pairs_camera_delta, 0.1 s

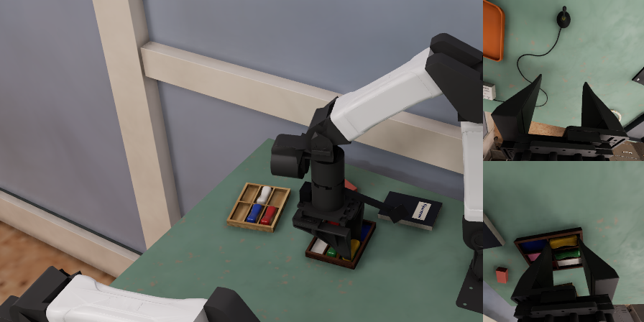R 199 151 1408, 8 80 60, -43 57 -70, 49. L -149 367 1021, 13 81 58, -43 57 -70, 75. Camera 1002, -9 -80 -60

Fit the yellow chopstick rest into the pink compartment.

R: position x=+0 y=-3 z=-2 rotation rx=-0.2 ry=+0.2 rz=-0.3 grip=-5
